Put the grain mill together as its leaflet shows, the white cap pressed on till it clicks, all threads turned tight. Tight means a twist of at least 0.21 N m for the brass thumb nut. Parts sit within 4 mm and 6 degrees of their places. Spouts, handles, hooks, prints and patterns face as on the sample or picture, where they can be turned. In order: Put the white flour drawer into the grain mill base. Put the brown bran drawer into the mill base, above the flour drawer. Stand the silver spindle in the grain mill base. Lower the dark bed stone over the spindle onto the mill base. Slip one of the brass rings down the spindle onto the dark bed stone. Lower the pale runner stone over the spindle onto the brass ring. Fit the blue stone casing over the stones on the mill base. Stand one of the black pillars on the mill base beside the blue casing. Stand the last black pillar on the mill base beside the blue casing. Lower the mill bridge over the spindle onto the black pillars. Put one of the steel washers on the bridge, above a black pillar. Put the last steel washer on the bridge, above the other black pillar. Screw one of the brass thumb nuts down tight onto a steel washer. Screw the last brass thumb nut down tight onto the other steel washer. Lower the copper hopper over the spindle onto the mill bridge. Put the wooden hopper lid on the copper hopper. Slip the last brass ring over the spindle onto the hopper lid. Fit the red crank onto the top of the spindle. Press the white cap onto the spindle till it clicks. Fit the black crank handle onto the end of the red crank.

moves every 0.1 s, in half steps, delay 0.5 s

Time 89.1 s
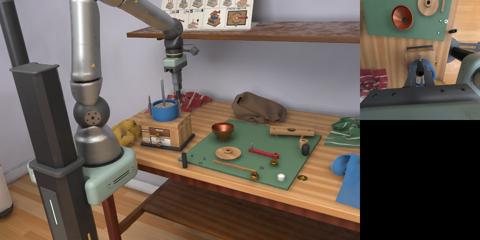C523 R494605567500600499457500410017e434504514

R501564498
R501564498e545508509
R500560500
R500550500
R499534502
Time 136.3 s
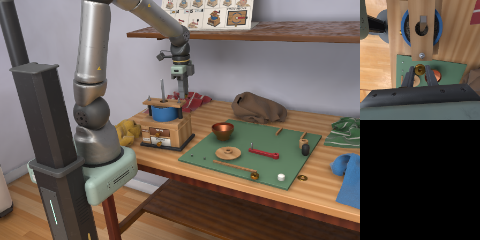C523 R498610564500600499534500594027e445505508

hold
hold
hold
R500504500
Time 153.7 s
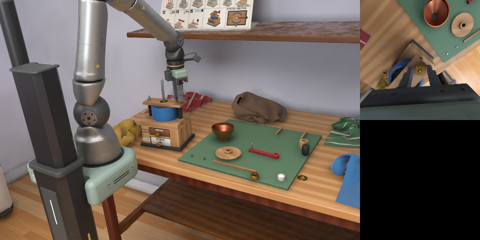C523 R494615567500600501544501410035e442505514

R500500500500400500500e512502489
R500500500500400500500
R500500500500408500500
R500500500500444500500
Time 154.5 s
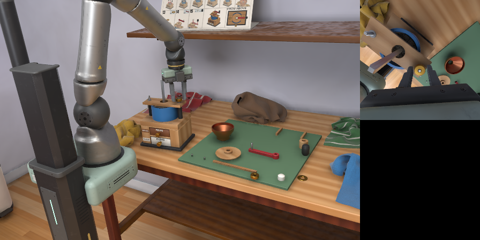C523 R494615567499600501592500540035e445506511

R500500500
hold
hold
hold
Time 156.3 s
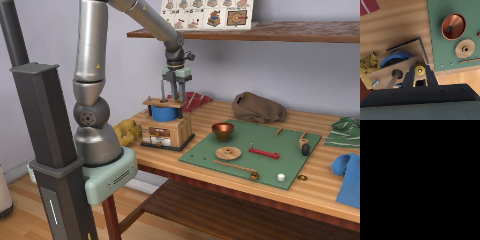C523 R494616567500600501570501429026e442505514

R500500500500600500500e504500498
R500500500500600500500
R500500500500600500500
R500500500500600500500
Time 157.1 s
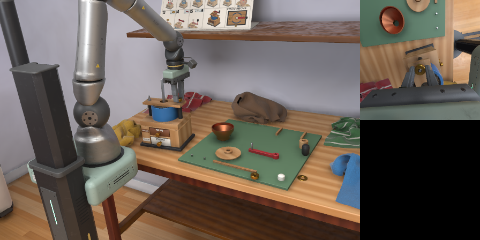C523 R494616567501600500432501427026e441505515

R500500500500558500509
hold
hold
R502500501500492500500
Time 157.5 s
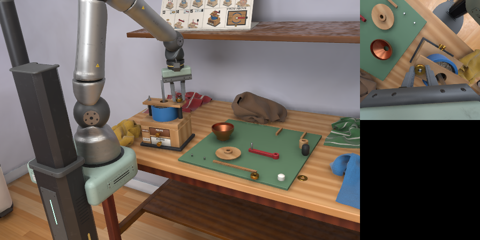C523 R494616567501600499400501494026e441505516

R502500501500456500500
R500500500500418500500
R500500500500400500500
R500500500500398500500
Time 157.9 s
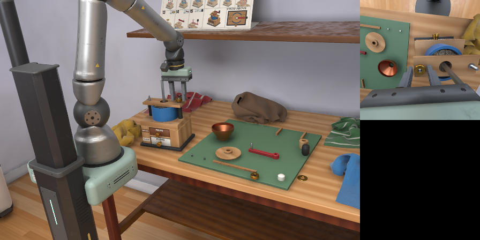C523 R494616567500600499407501538035e441505516

R500500500500398500500
R500500500500396500500e505500491
R500500500500396500500
R501500498500398500500
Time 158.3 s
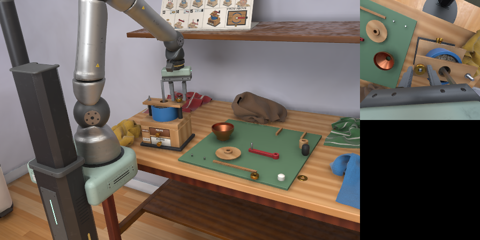C523 R494616567501600499400501506035e441505516

R499500502499398502500
R500500500499398502500
R500500500500396500500
R497500500500396500500
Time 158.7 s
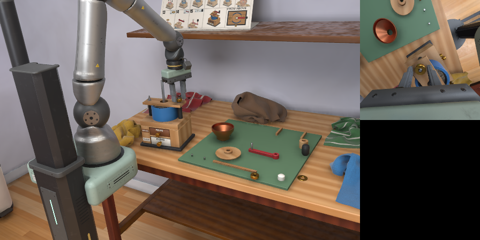C523 R494616567501600500425501434035e441505515

R500500500500398500500
R500500500500398500500
R500500500500396500500e509502492
R500500500500396500500
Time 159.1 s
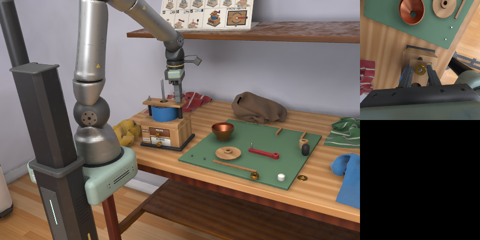C523 R495616567500600500494500400035e442505514

R501500498500398500500
R499500502500398500500
R500500500500396500500
R501500498500396500500
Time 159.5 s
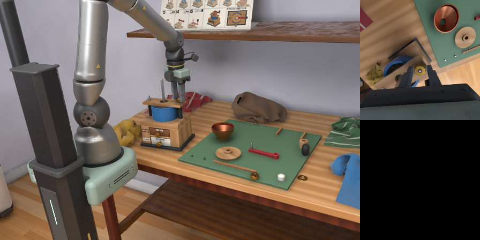C523 R494616567500600501566500425035e442505514

R500500500500398500500e513502487
R500500500500398500500
R500500500500398500500
R499500502500404500500
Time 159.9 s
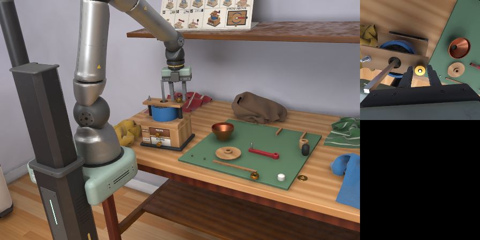C523 R494616567500600501600500494035e444505512

R500500500500440500500
hold
hold
R500500500500500500465
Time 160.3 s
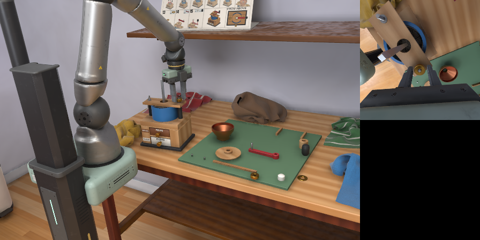C523 R494616567499600500575501566035e446506510

hold
hold
hold
hold
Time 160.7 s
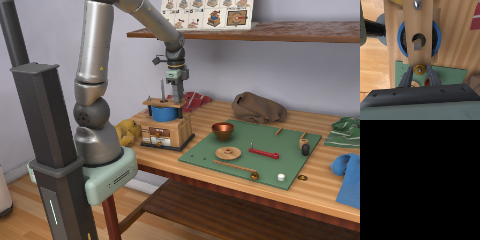C523 R494616567499600500538501593035e448506509

hold
R500500500500544500500
R500500500500588500500
R500500500500602500500
R500500500500602500500
R500500500500602500500
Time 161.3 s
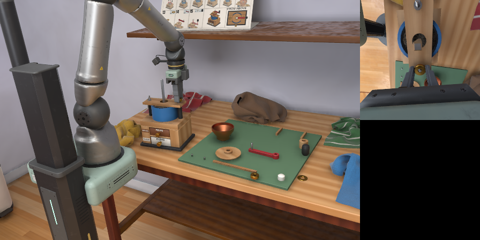C523 R494616567499600500537501593027e448506509

R500500500500602500500
R500500500500604500500
R500500500500604500500e499500502
R500500500500604500500
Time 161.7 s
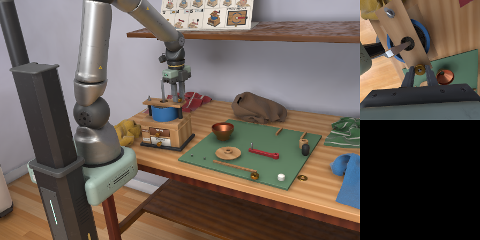C523 R494616567499600500579501562027e446506511

R500500500500604500500
R500500500500602500500
R500500500500602500500
R500500500500604500500
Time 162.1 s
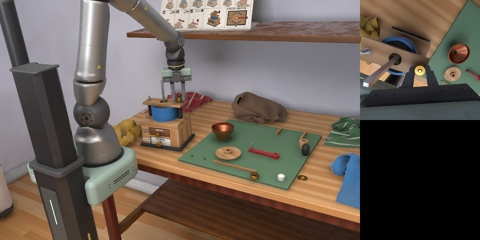C523 R494616567499600501599501488027e443505513

R500500500500604500500
R500500500500602500500
R500500500500602500500
R500500500500602500500
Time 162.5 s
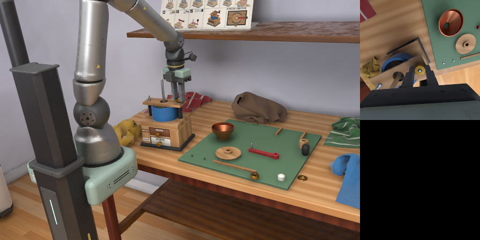C523 R494616567500600501562501421027e442505514

R500500500500604500500
R500500500500604500500
R500500500500602500500
R500500500500602500500
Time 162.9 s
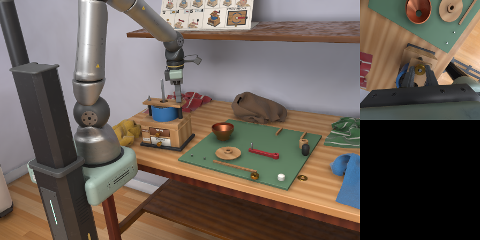C523 R494616567501600501488501401027e441505515

R500500500500604500500
R500500500500604500500
R500500500500596500510
R502500501500560500508e505500497
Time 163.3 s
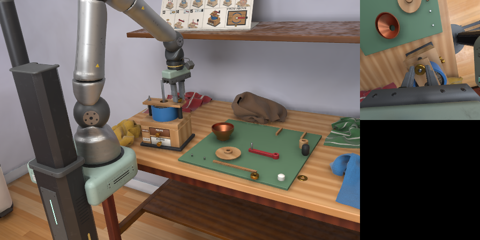C523 R494616567501600500421501438027e441505516

R502500501500514500500
R501500498500460500500
R499500502500416500500
R500500500500400500500
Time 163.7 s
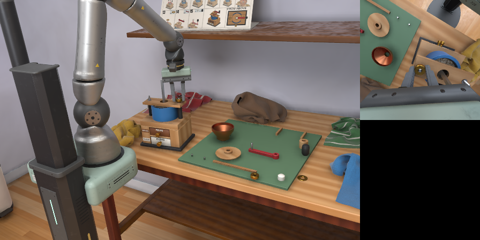C523 R494616567501600499401501512027e440505516

R500500500500396500500
R500500500500396500500
R500500500500396500500
R500500500500398500500
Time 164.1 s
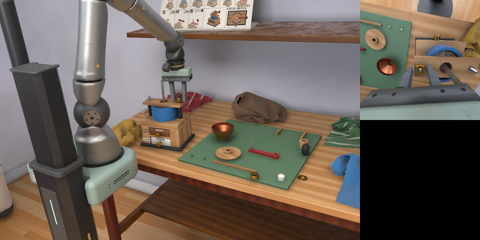C523 R494616567500600499403501525035e441505516

R500500500499398502500
R500500500499396502500
R500500500500396500500e508500491
R500500500500398500500
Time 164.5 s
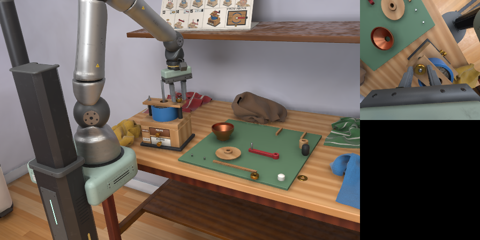C523 R494616567501600500414501449035e441505516

R500500500500398500500
R499500502500396500500
R498500499500398500500
R500500500500398500500
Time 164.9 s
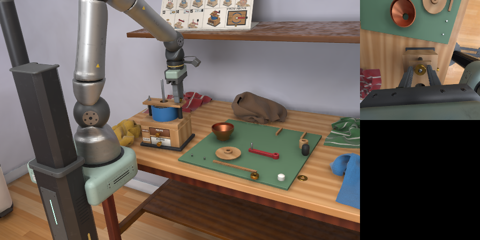C523 R495616567501600500475500403035e441505515

R500500500500396500500
R500500500500396500500
R501500498500398500500
R500500500500398500500e512504489
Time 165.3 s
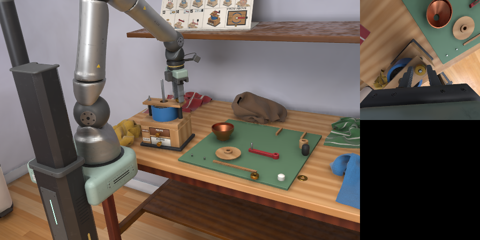C523 R494616567500600501550500414035e443505514

R500500500500396500500
R500500500500398500500
R499500502500398500500
R500500500500398500500
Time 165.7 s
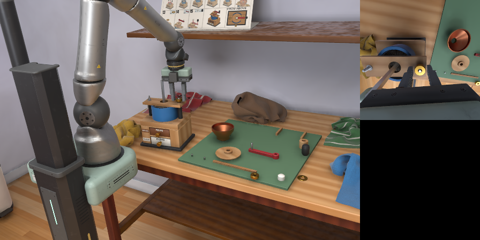C523 R494616567500600501597500475035e443505513

R501500498500404500500e513502487
R500500500500440500500
R500500500500480500500
hold
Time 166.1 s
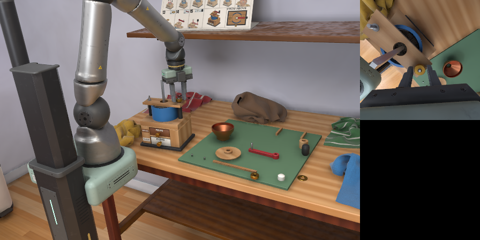C523 R494616567499600500586501550035e446506511

R500500500500500500465
hold
hold
hold
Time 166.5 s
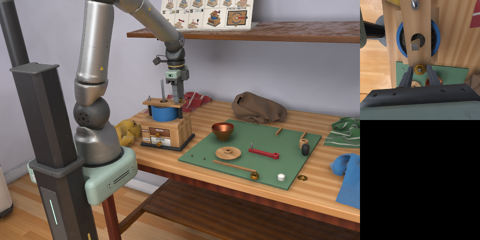C523 R494616567499600500539501592035e448506509

hold
hold
R500500500500546500500
R500500500500592500500
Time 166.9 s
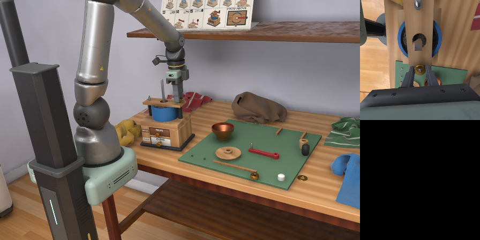C523 R494616567499600499537501593027e448506509

R500500500500606500500
R500500500500606500500
R500500500500606500500
R500500500500606500500
R500500500500606500500
R500500500500608500500
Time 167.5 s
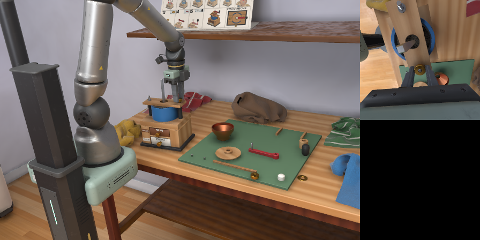C523 R494616567499600500566501575027e447506510

R500500500500608500500
R500500500500608500500
R500500500500606500500
R500500500500606500500e501500498
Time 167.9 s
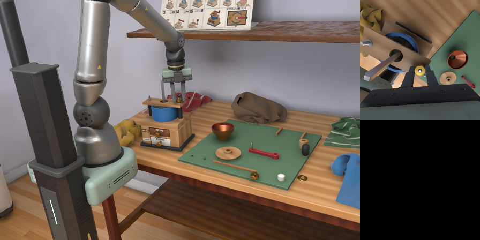C523 R494616567499600501600501504027e444505513

R500500500500608500500
R500500500500608500500
R500500500500606500500
R500500500500606500500
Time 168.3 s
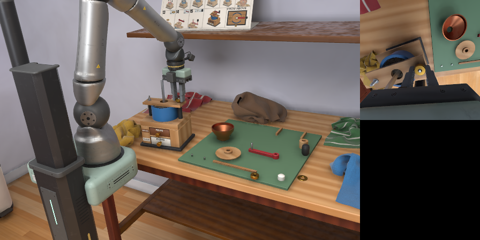C523 R494616567500600501571501430027e442505514

R500500500500606500500
R500500500500608500500
R500500500500608500500
R500500500500608500500
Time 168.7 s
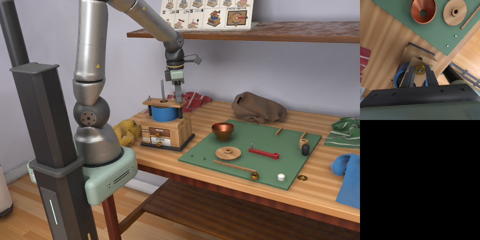C523 R494616567501600501498501400027e442505514

R500500500500608500500
R500500500500602500500
R500500500500482500500
hold
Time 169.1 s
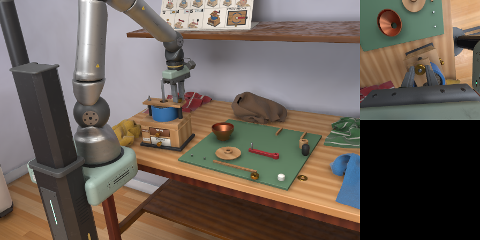C523 R494616567501600500426501433027e441505515

hold
hold
hold
R500500500500500500510
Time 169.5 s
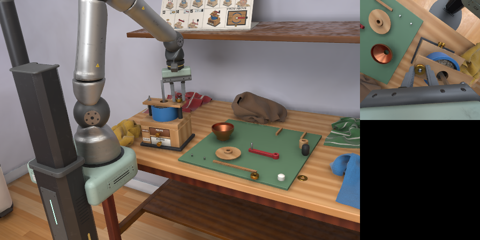C523 R494616567501600499400501504028e441505516

R500500500500500500508
hold
hold
hold
hold
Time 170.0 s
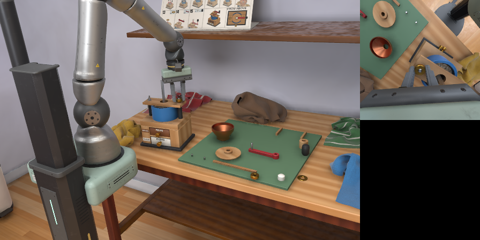C523 R494616567501600499402500479026e441505516

R500470500500498500500
R504444495500494500500
R523460469500486500500
R544496440500480500500
R556520427500484500500
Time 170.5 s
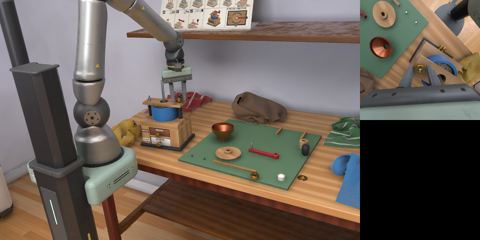C523 R494616567501600499402500479034e441505516

R557534425500488500500
R558540423500488500500
R558542423500488500510
R557542425500488500500
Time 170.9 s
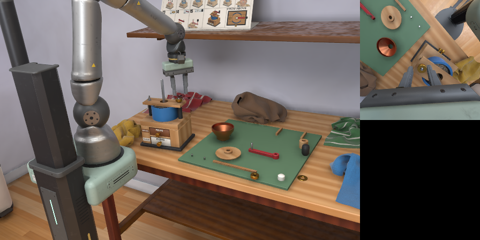C523 R498609563501600499404501471034e436504514

R558544423500488500500e558514480
R558544423498488499500e560518474
R557542425498488499500
R556542427500486500500
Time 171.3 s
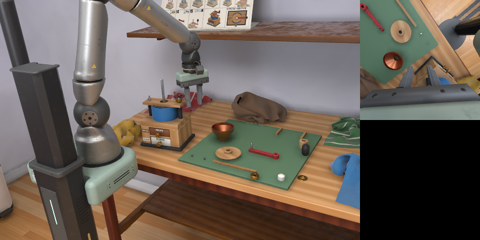C523 R510616546500600500408500462037e442505513

R557542425500486500500
R557544422500486500500
R557544425498486499500
R557542425498490499500
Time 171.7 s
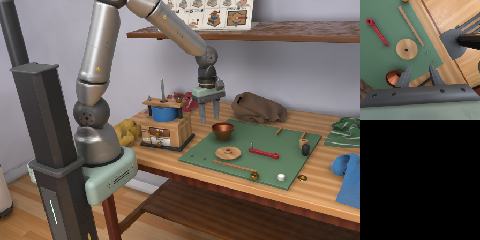C523 R523626529500600500412500453044e455508508

R557542425500492500500
R557546425500490500500e552544452
R553548430500488500500
R542544444501488498500
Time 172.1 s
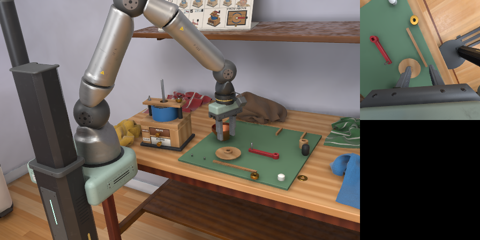C523 R535635512500600500417500444044e468514502

R528536463500488497500
R514520483498492499500
R505506494
hold
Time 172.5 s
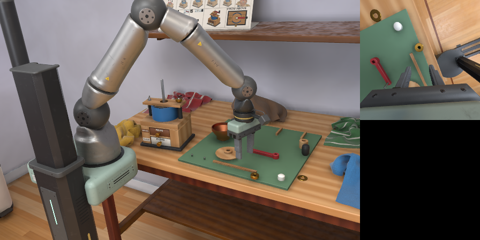C523 R548645495499600500422500437044e481523493

hold
R500520503
R500538503500498500500
R500538500
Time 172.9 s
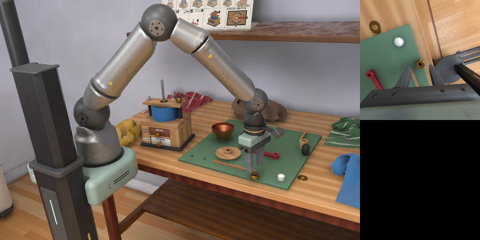C523 R553652488500600500427500432044e487530487

R500528500
R500516500
hold
hold
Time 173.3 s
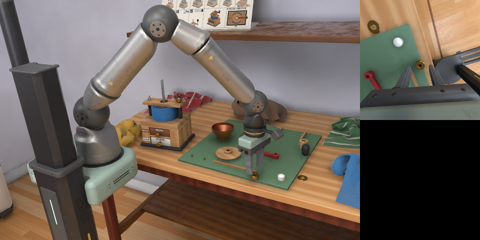C523 R553655488500600500427500432044e488531487

R500498500500500500460
R500500500500500500460
R500500500500500500474
hold
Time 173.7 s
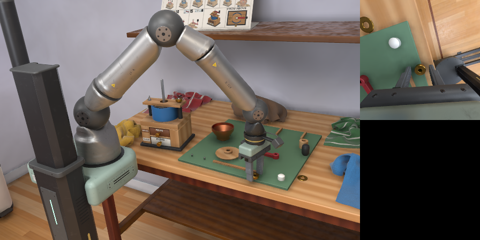C523 R553660488500600500427500431044e492534487

hold
hold
R493482505500492500500
R484466513500484500500
R459458528500478500500
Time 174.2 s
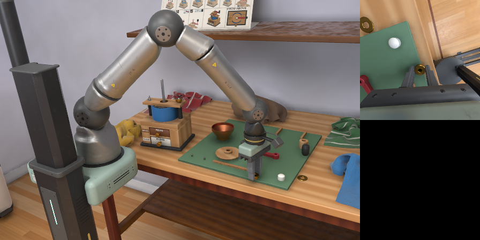C523 R553660488500600500427500431026e491534487

R436456543500474500500e447448511
R424456554500478500500e439446517
R421460554500482500500
R419460557502480501500
R420460556502478501500
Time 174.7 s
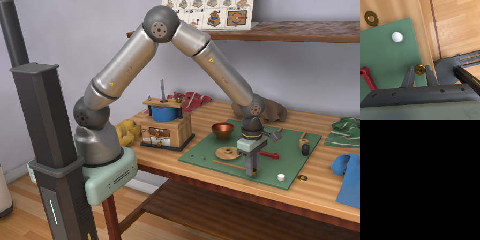C523 R550655490500600500433500426026e489532487

R420460556502478501500
R420460556499476502500
R420460556499474502500
R422462557502474501500
